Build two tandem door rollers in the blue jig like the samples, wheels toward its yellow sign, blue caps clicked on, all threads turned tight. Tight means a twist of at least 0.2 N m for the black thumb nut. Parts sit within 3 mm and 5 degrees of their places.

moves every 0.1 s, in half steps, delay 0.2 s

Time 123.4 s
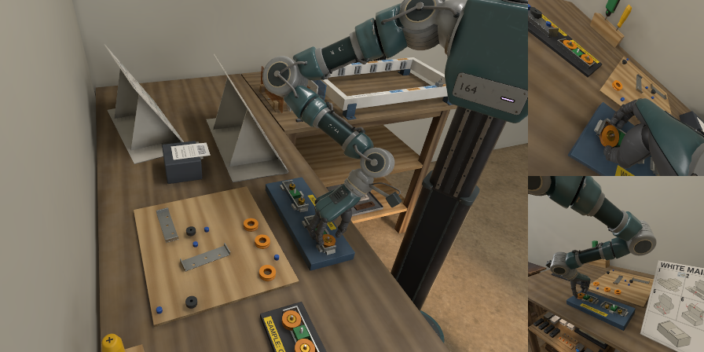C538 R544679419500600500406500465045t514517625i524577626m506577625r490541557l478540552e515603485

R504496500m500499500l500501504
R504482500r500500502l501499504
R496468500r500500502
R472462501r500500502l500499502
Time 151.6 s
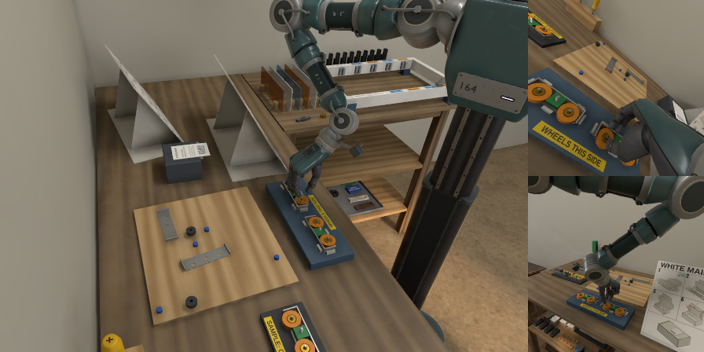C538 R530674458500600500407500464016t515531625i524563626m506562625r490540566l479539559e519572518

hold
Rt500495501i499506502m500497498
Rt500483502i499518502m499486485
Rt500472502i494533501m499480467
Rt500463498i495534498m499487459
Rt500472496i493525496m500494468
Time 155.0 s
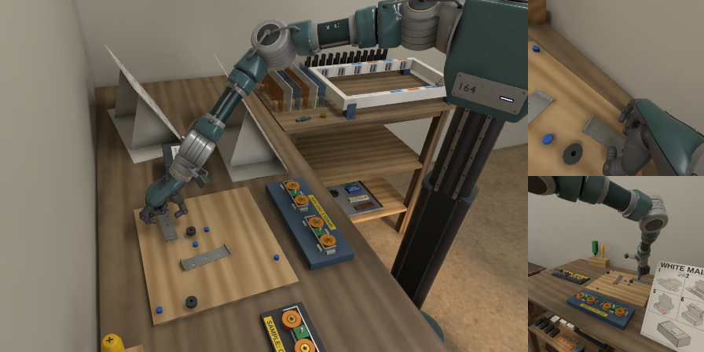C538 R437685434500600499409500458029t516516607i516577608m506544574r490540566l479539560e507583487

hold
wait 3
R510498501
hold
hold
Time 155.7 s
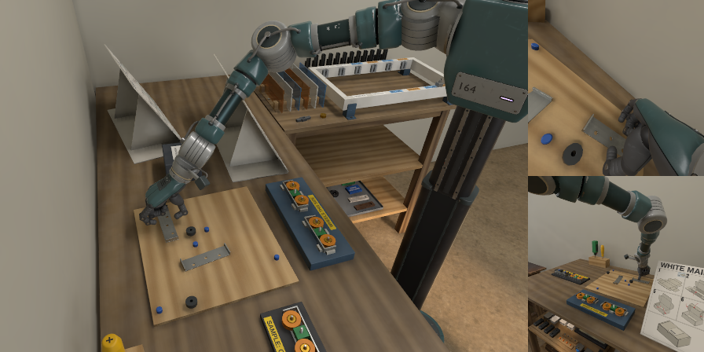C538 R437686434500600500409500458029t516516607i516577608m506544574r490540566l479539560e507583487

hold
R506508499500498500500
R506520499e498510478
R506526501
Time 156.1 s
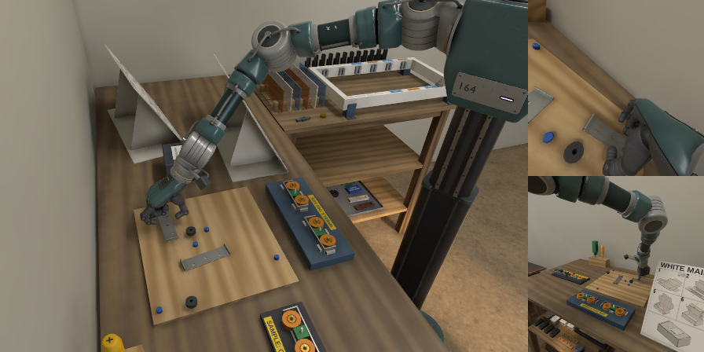C538 R437686434500600500409500458029t516516607i516577608m506544574r490540566l479539560e507584487

R504522500
R506516501
R506510501
hold
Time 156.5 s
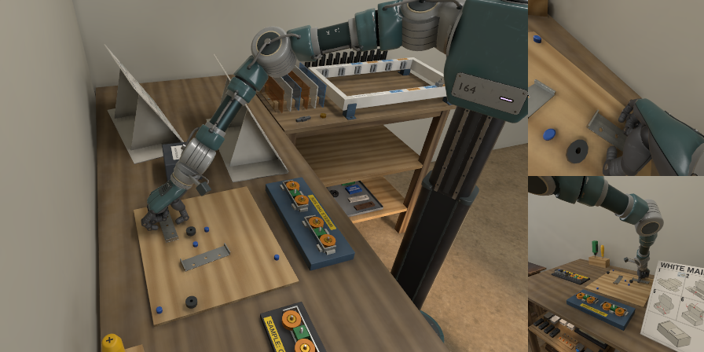C538 R437691434500600500410500457029t516516607i516577608m506544574r490540566l479539560e507586484

R508502501
hold
hold
Rt501506499i501495500
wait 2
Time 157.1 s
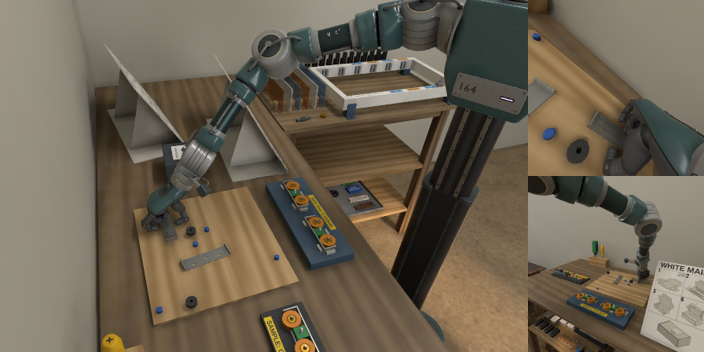C538 R437692434500600499410500457028t516517607i516577607m506544574r490540566l479539560e507587483

Ri500495501
hold
Rt500500501i500496501
Rt499496500i500495500
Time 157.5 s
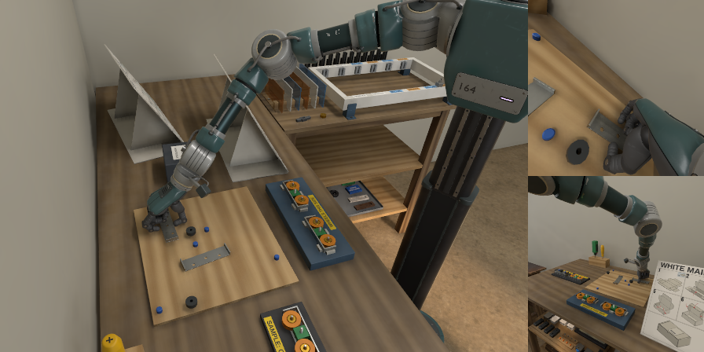C538 R437692434500600499410500457020t517522606i517571607m506544574r490540566l479539560e507587483

hold
Ri501495501
Rt500501500i500499500
Rt501505500i501497499m500500498r500500498l500500498
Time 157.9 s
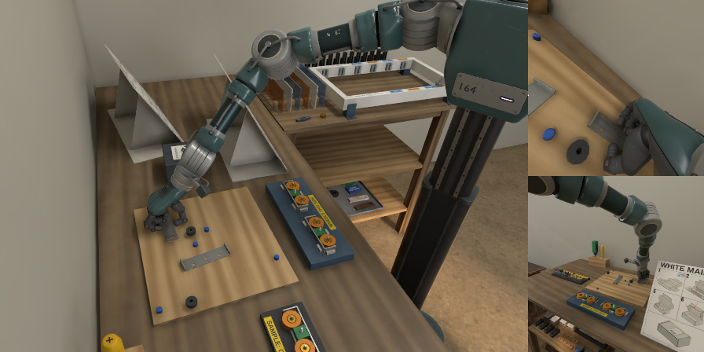C538 R437692434500600499410500457021t516519606i517566607m506544574r490540566l479539560e507587483

Rt501506499i501497498m500500497r500500497
Rt501507499i501495499m500500497l501500497
Ri500493498m500500497r500500497
R506492499t500506498i501491497m500500497r500500497l501501498
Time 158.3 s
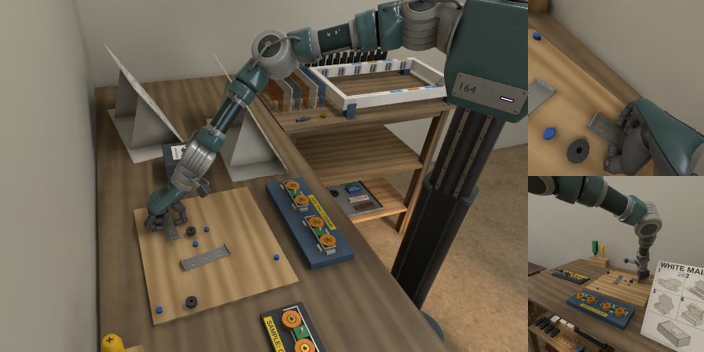C538 R437692434500600500410500457018t517522607i518567607m506544572r490540564l478539558e507587483

R506480501m500500497l500500498
R510460501t500507497i502490496m500500497r500500497l500500498
R520440500i502489495m500500497l500500498
R547434496t500508496m500500497r500500497l500501498
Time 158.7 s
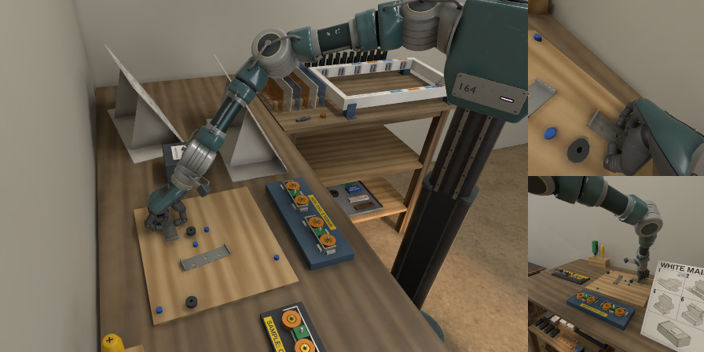C538 R438689434500600500410500457018t517523608i518567608m506544568r490540561l479540555e507585486

R581442493500502500500
R611458490m500500497r499501498l500501498
R627474489500502500500
R636488488
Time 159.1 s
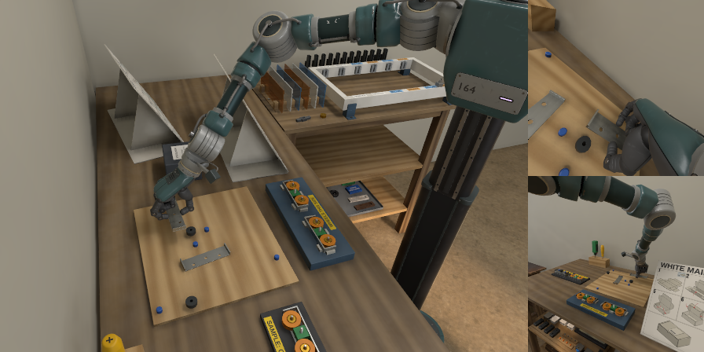C538 R451677433500600500409499458017t517523608i518567608m506544565r490541558l479541553e509577500

R638496486500502498500t499508496m500501499r500501499l500501499e508492521
R638498486500504498500
R638498486
R637500490502502498500r500501499
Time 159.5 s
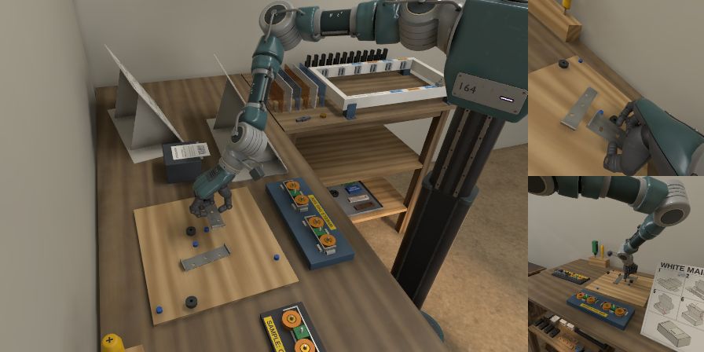C538 R475676431500600500409499459018t517523608i518567608m506544563r490541557l478542552e512575506

R638500488502502500500
R638500488
R638500486500502498500
R632500488500504498500e499546464
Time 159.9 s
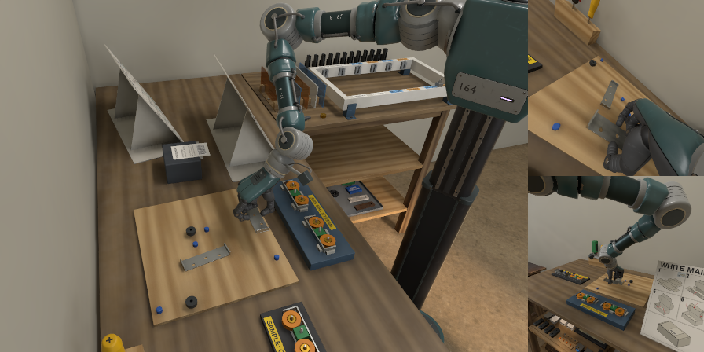C538 R503676429499600500408499461018t517523608i518567608m506545563r490542556l478542551e512580505

R623500489e500550460
R605502491502502500500e504550460
R587506494502502500500e507548465
R563510496500502500500
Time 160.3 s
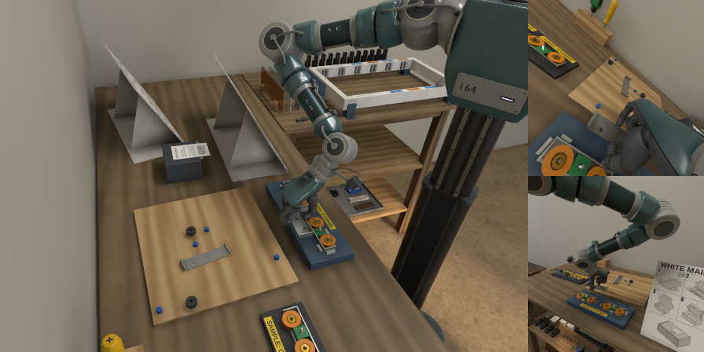C538 R531676426500600500407500463018t517523608i518567608m506545563r490542556l478542551e512591497

R538516497
R518516500
hold
R504502500
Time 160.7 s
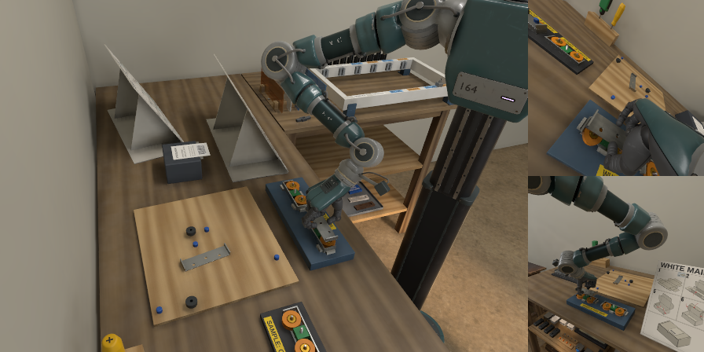C538 R540678425500600500407500464018t517523608i518567608m506545563r490542556l478542551e514597492

hold
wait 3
R500498500
R498500500
hold
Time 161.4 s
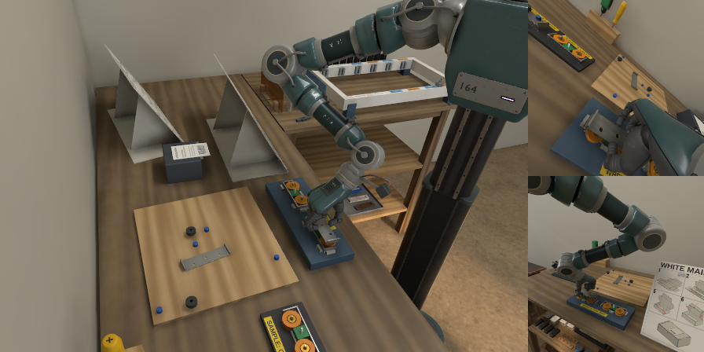C538 R540679425500600500407500464018t517523608i518567608m506545563r490542556l478542551e514598492

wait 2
R502500500500502500500
R500502500500504500500
R502506500
R502508500
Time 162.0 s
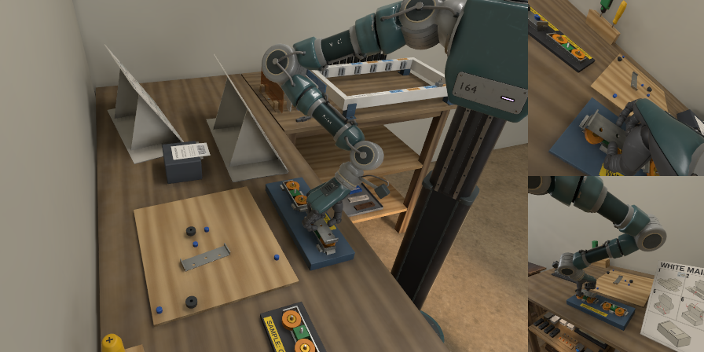C538 R539679425500600500406500465018t517523608i518567608m506545563r490542556l478542551e514598492

R504510500
R504512500
R504514500
R502514500
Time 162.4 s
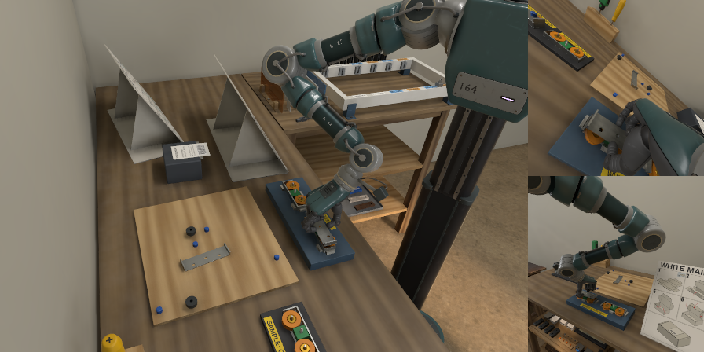C538 R539682425500600500406500466018t517523608i518567608m506545563r490542556l478542551e515599492

R502510500
hold
hold
Rt499506497i501492497
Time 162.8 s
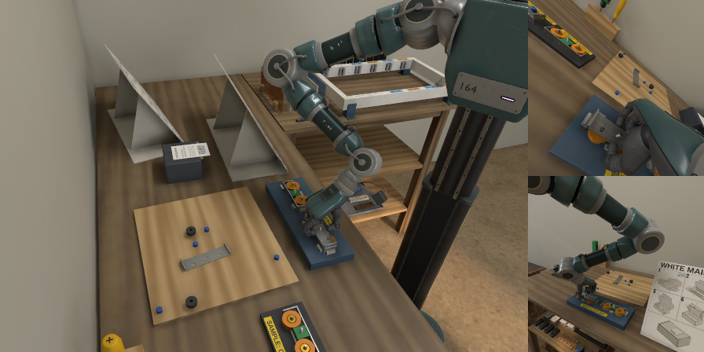C538 R539684425500600500406500466018t517523608i518567608m506545563r490542556l478542551e515600491

Rt500502499i500497499
Rt500499500i500501500
Rt500498500
Rt500497500i500502500
Rt500497500i500503500
Rt499495500i499507500m500499503r500499502l500499502
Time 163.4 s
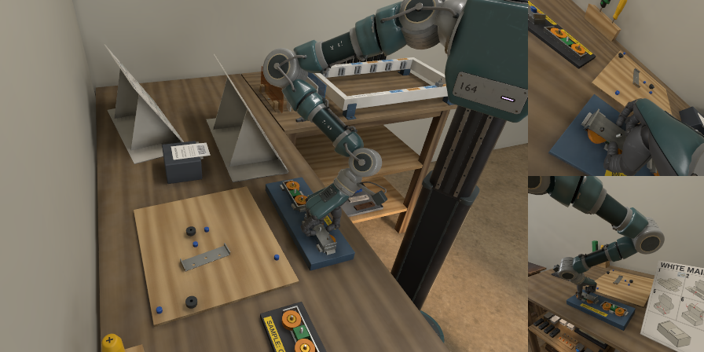C538 R539684425500600500406500466020t516521608i518568608m506545563r490542556l478542551e515600491

Rt500497499m500499507r500499504
Rt500499499m500498508r500497505l501498505
Rm500499507r500499506l500499503
R502496500m500500505r500500504
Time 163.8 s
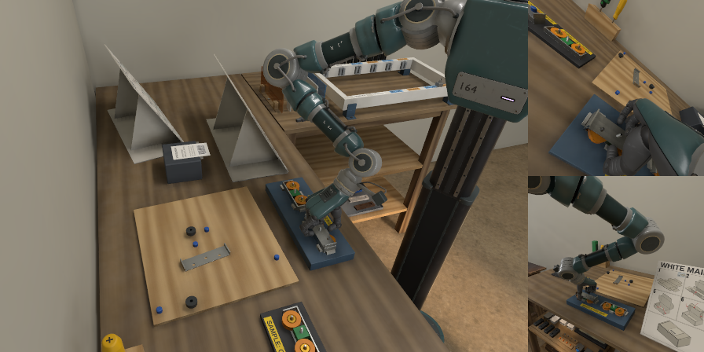C538 R539684425500600500406500466027t516517607i517574608m506544567r490541559l478541553e515600491

R502484500r500501503l501499503
R498468500r500500502
R478460494500506500500r500500502l501499503
R453462488500514502500r500500502
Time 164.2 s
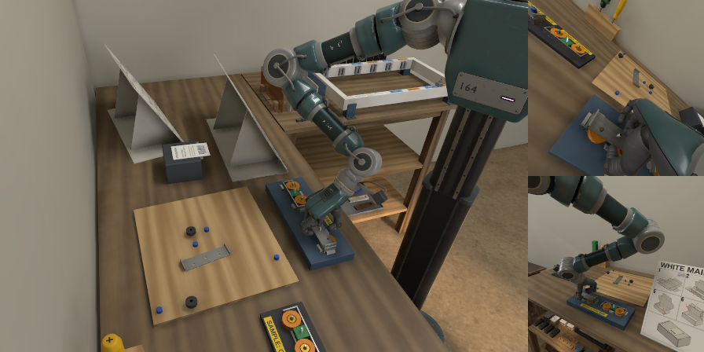C538 R539682425500600500406500466026t516518607i517575608m506543574r490541564l478539557e515598492

R423476481500528500500e486472497
R398490475500542500500l500500501e485478487
R382498469500554500500e486488475
R378498469502562502500
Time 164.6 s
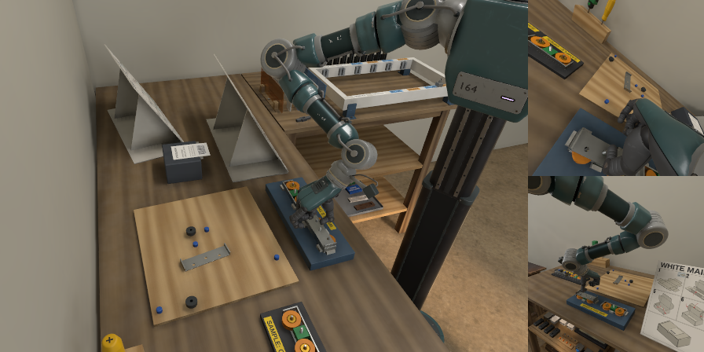C538 R524676422500600500401500484026t516518607i517575608m506543574r490541566l479539559e512593492

R376498469502566502500
R376498471500568502500
R374500471500566502500
R376502471500566500500e496512429
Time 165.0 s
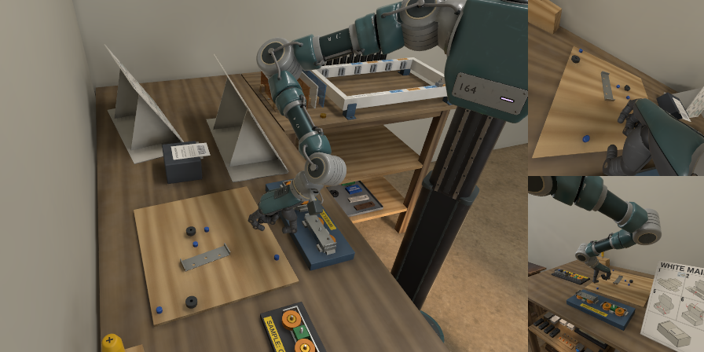C538 R498676415500600500404500529026t516518607i517575608m506543574r490541566l479539560e510595483

R384508471500566500500e500514416
R396516474500566502500
R421528481502560502500
R445534487502550502500
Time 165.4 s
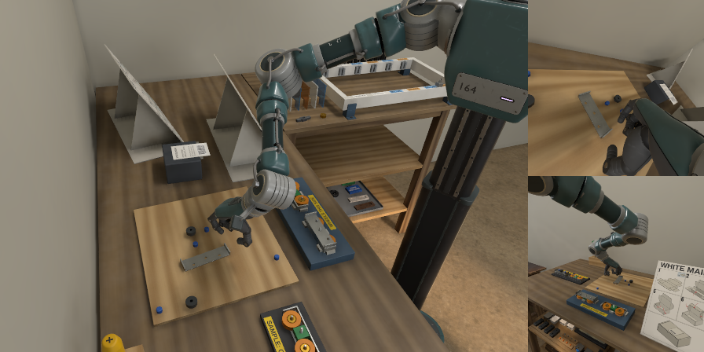C538 R476677410501600500424501565026t516518607i517575608m506543574r490541566l479539560e510598467

R470534495500536502500
R488528501500522502500
R498516502500510502500
hold
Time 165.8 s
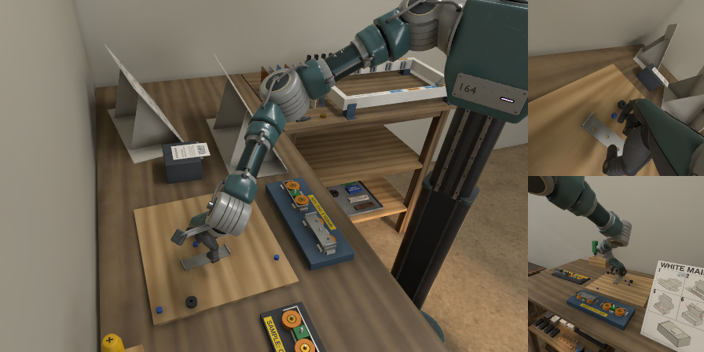C538 R466684408501600500449501586026t516518607i517575608m506543574r490541566l479539560e514602453

hold
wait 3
R504496502
hold
hold
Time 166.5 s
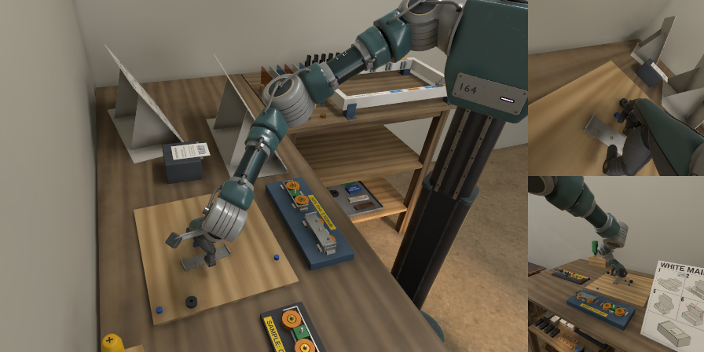C538 R465686408500600500451500587026t516518607i517575608m506543574r490541566l479539560e515603452

hold
R504508502
R504518502
R504522502
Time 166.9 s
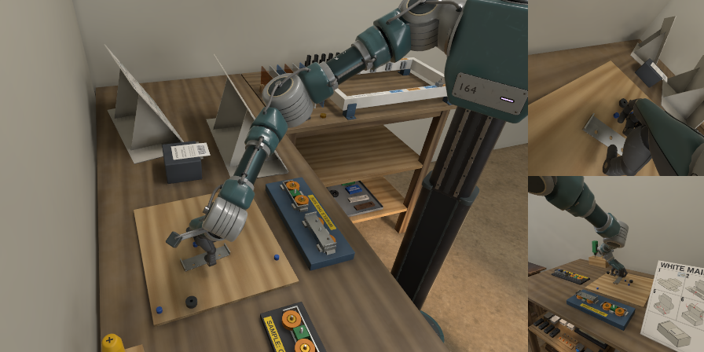C538 R465686408500600500451500587026t516518607i517575608m506543574r490541566l479539560e515603452

R504518500
R502514500
R502512500
R502508500
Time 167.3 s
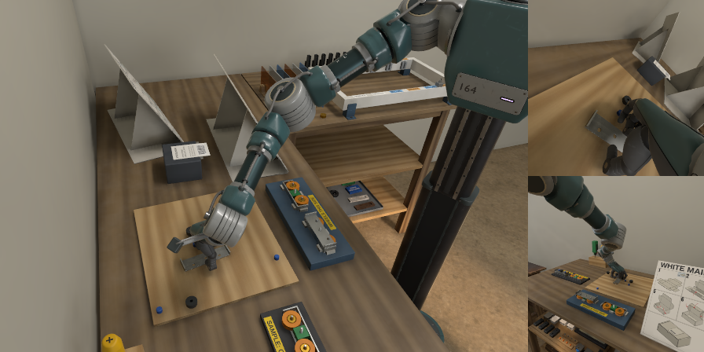C538 R465690408501600500451500587026t516518607i517575608m506543574r490541566l479539560e517605450

R504506500
hold
Ri499500500
Ri499501500
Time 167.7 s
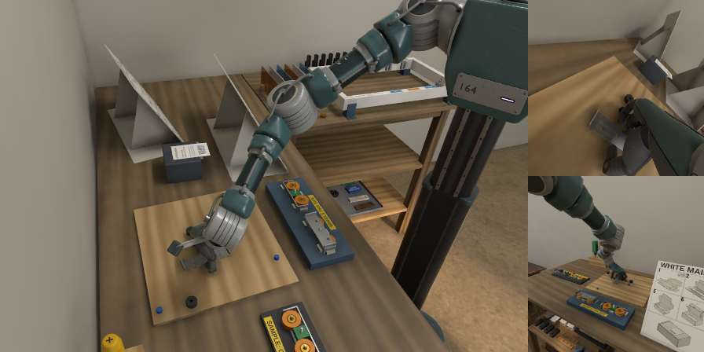C538 R465692408500600500451500587026t516518607i516575607m506543574r490541566l479539560e517606449

hold
Rt500503500i500498500
R504498500t500505500i500495501
R502498498
Ri500495501
Ri501495500
R504500500i501495500
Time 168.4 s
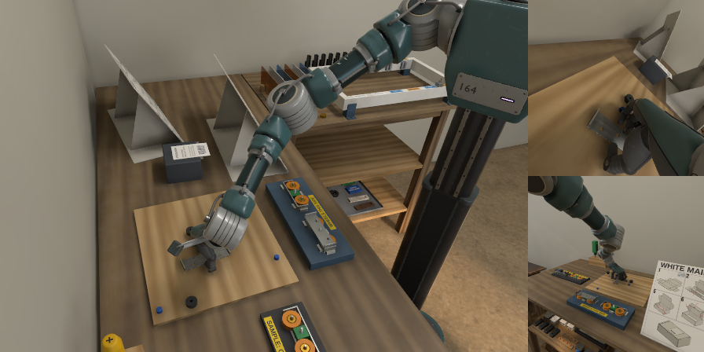C538 R465692408500600500451500587020t516522607i517571608m506543574r490541566l479539560e517606449

Rt501503500i501495500
Rt500501499i500498499
Rt501505498i501496498m500500498r500500498l500501498
Rt501509497i501492496m500500497r500500497l501500497
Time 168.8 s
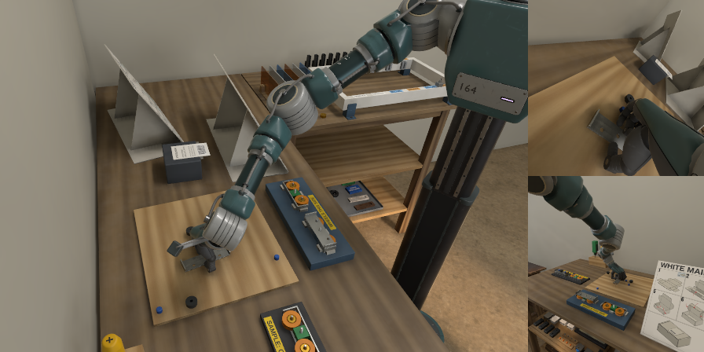C538 R465692408500600500451500587018t517523607i518567608m506543574r490541566l479539560e517606449

R504496502i501491496m500500497
R502486502t500510497i501489496m500500497r500500497l501501497
R504472502m500500497r500500497l501500497
R508452505500498502500t500510496m500500497
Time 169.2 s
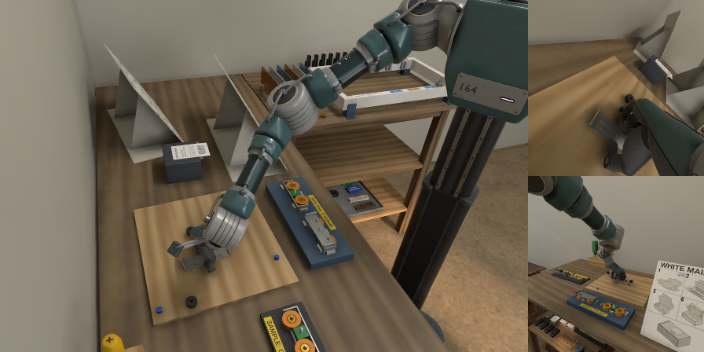C538 R465691408500600500451500587017t517523607i517568608m506543571r490541563l479539556e517605450

R517440512500494500500m500500497r500500497l500500498e474470546
R535440533500484500500
R557448553500474500500m500500497r500500497l500500498
R580464574500460500500
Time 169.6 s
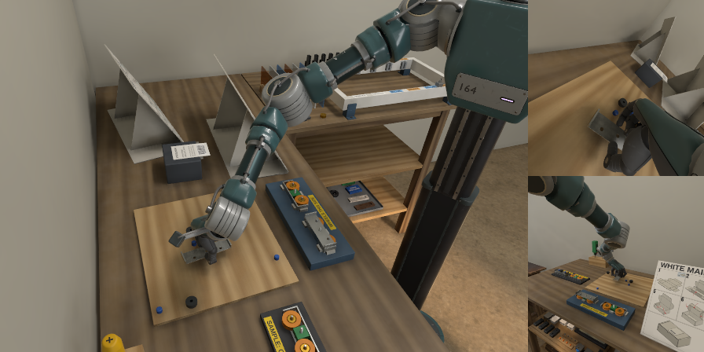C538 R467682409500600500448500586017t517523608i517567608m506543567r490540560l479539554e512600460

R591478585500450500500m500500497r500501498l500501498
R598490589502442498500e499456620
R601496587500438498500
R599498585500438498500m500501499r499501499l500501499
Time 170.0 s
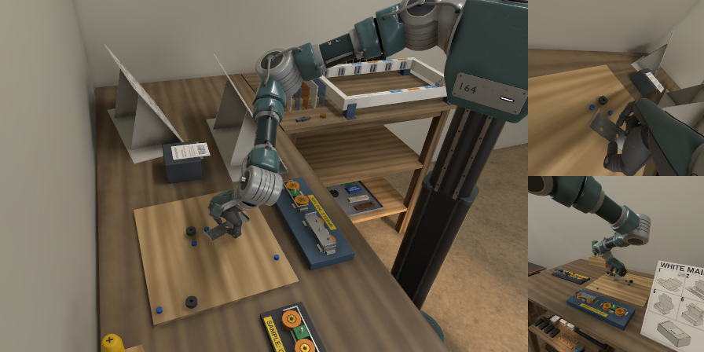C538 R485676427499600500422499562017t517523608i517567608m506544564r491541557l479540551e510593486

R598500589500440498500
R599500587500440498500
R597500587500440500500m500501500r500501499
R589498580500438500500
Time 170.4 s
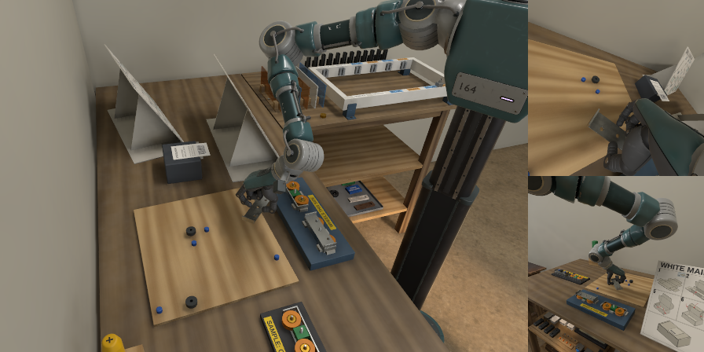C538 R505676445500600500403500524017t517523607i517567608m506544563r490542556l478541551e514583507

R582498574500440500500
R569502558500446498500
R554508547500454498500
R534514529500466500500
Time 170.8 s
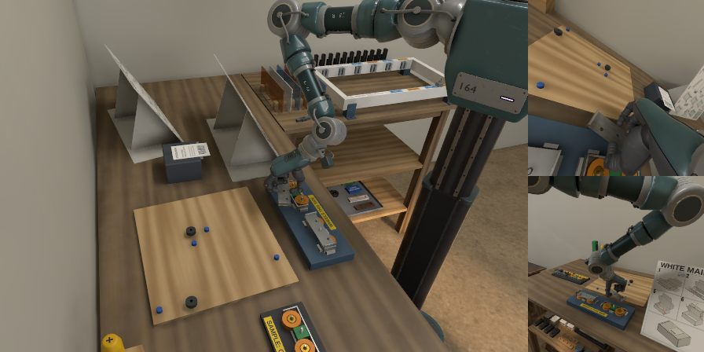C538 R520676459499600500401499486018t517523607i517567608m506545563r490543556l478541551e519572519

R517518516500478500500
R508512505498490500500
R502504500
R502500498500500500500
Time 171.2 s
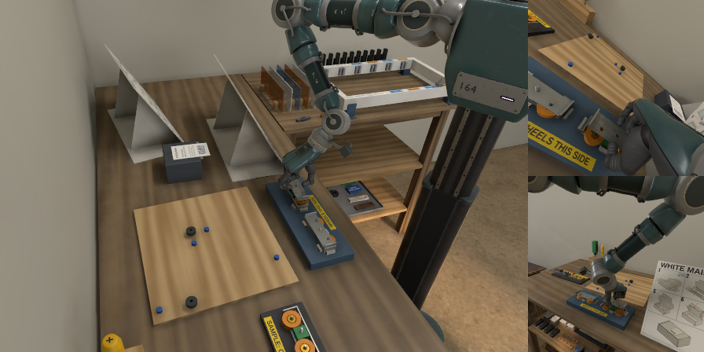C538 R526679464500600500406500465018t517523607i517567608m506545563r490543556l478541551e520570521

hold
hold
hold
hold
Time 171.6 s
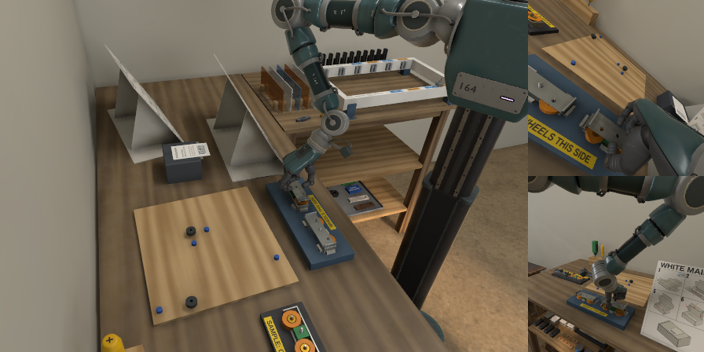C538 R526679464500600500407500464018t517523607i517567608m506545563r490543556l478541551e520570520

hold
R500498498
hold
hold
R502500498
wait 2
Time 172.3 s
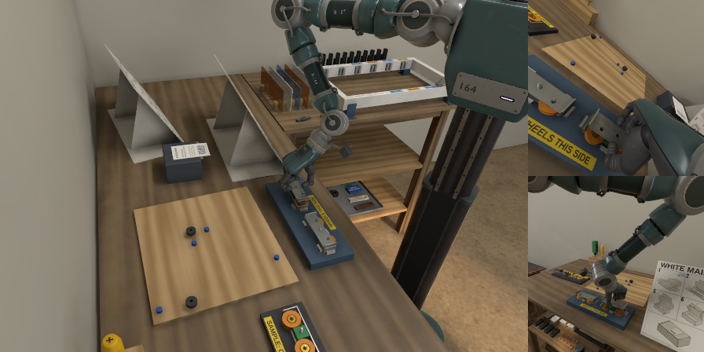C538 R526679464500600500407500464018t517523607i517567608m506545563r490543556l478541551e520570520

R502502500
R502506500
R502508500
R502508498t499510495
R502512498
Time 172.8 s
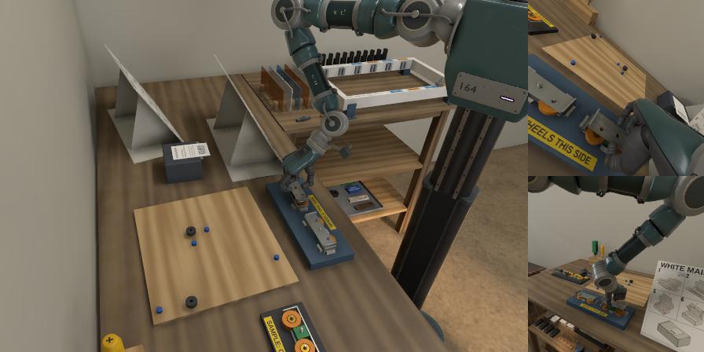C538 R526680464500600500407500464018t517523607i517567608m506545563r490543556l478541551e520571520

R502514500
R502514500
R502512500
hold
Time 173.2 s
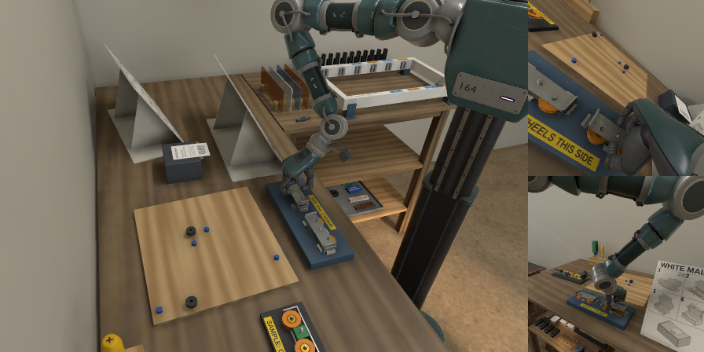C538 R526683464500600500407500464018t516524607i517568608m506545563r490543556l478541551e520573519

hold
Rt500508497i502491497
Rt500503499i501496499
Rt500499500i500501500
hold
